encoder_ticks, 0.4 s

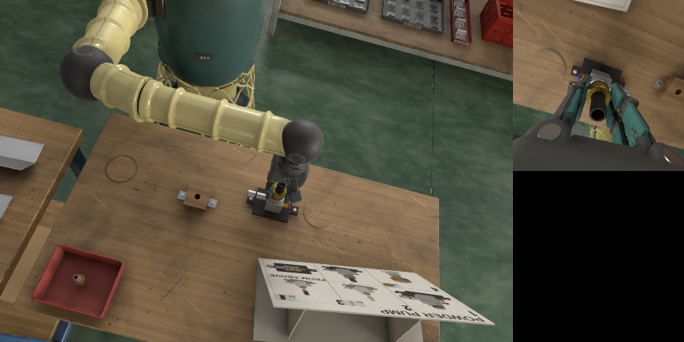R joints 110 5 90 77 110 95 -97, 726 220 108, 0 0 -100, -17 -99 0, 34. Torso joints 411. Base. Camera 1119 47 964, -45 12 -88, -1 99 14
3305,2102,3067,2929,3297,3133,948,34,411,0,0,2048

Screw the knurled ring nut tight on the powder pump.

3345,2099,3009,2927,3350,3095,1492,0,411,0,0,2048
